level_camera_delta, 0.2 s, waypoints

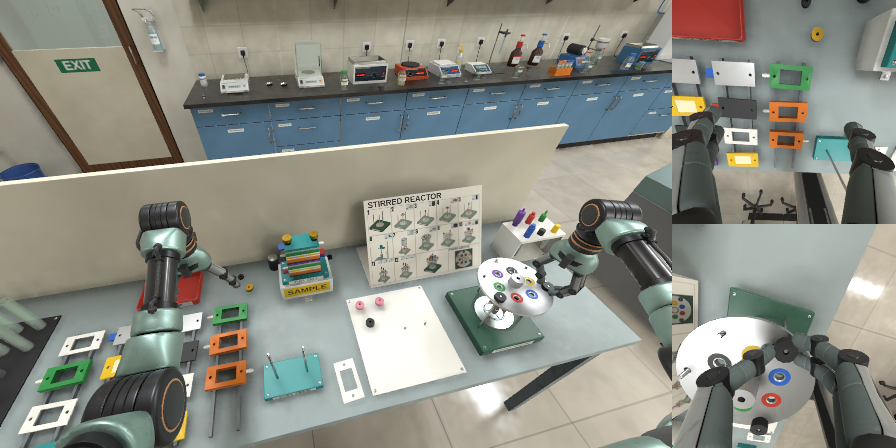R 555 603 426, 0 100 0, 53 0 -85, 17, tips 0 -17 145, 12 16 146, -12 17 146. L -332 592 405, 0 100 0, 98 0 21, 126, tips 0 75 145, 12 -74 147, -12 -74 147. Base. Head -12 42. Camera 795, 0 67 74, 100 0 0

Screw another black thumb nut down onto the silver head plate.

R501501501500552500499t500499500i500501500m500501500 L500500500500500500500 B500500500
